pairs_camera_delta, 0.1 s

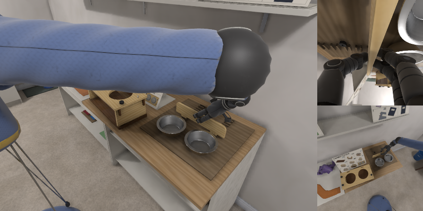R 221 57 973, -46 34 82, -72 40 -57, 4, tips 0 -14 176, 15 13 177, -15 13 178. Base. Camera 685, 0 -83 -56

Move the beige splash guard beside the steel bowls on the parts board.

position x=+0 y=-25 z=-17 rotation rx=+0.0 ry=-0.1 rz=+0.0 grip=-4 thumb thumb_x=+0 thumb_y=+23 thumb_z=-12 index index_x=+0 index_y=-17 index_z=-8 middle middle_x=+0 middle_y=-17 middle_z=-8 | base forward=+0 left=+0 turn_left=+0.0
